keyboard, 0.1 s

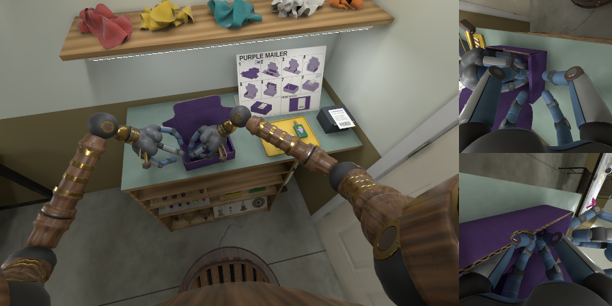R -159 761 483, -71 68 -15, -66 -58 49, 0, tips 0 -8 178, 9 1 180, -1 9 180, -10 0 179. L -222 707 461, 59 79 18, -33 44 -84, 53, tips 0 33 179, 39 0 180, 1 -39 180, -34 0 179. Base. Head -7 57. Camera 1644, 0 84 54, 100 0 0

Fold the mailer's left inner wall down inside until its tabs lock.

L> d1 f1 i1 l4 x19 middle 0 2 0
